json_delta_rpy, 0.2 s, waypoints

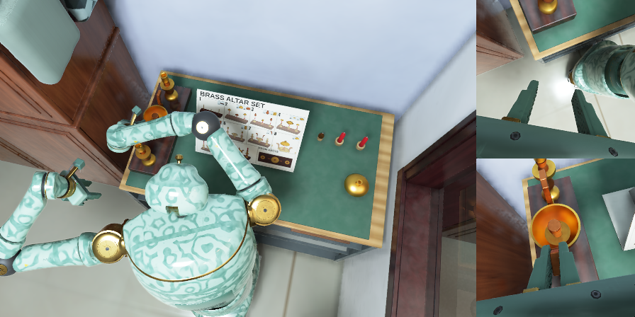R 563 96 212, 57 -30 -77, -46 -89 0, 11. L 331 298 268, 14 -26 -95, -88 -48 0, 47. Base. Camera -107 -131 1444, 34 -6 -94, -23 -97 -2

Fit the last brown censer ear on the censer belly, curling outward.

{"right": {"position": {"x": 0.6, "y": 0.2, "z": -5.6}, "grip": 0.00}, "left": {"position": {"x": 0.0, "y": -0.2, "z": 0.1}}, "base": {"forward": -0.1, "left": 0.0, "turn_left": 0.0}}
